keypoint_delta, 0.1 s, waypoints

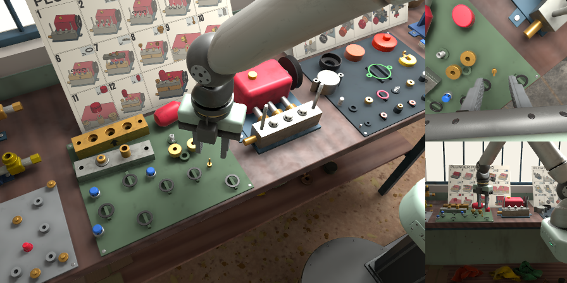R 6 554 393, 0 100 1, 97 0 -24, 39. Camera 621, 1 80 60, 100 -1 0

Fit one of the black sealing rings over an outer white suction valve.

R486504493499500493501500502
